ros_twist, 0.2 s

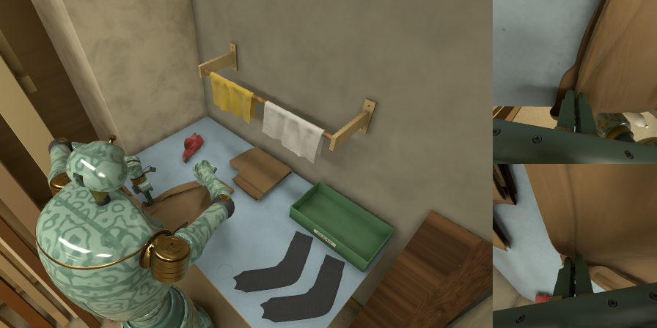R 595 94 30, 44 27 -86, -89 2 -45, 4. L 324 247 33, -8 -31 -95, -19 -93 31, 4. Base. Camera -146 -656 1158, 58 41 -70, 55 -83 -2

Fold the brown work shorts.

right_twist: {linear: {x: 0.000, y: 0.002, z: 0.001}, angular: {x: 0.00, y: 0.00, z: 0.00}}
right_gripper: {position: 0.006}
left_twist: {linear: {x: 0.000, y: 0.000, z: 0.000}, angular: {x: -0.02, y: 0.00, z: 0.00}}
left_gripper: {position: 0.002}
cmd_vel: {linear: {x: 0.000, y: 0.000}, angular: {z: 0.00}}
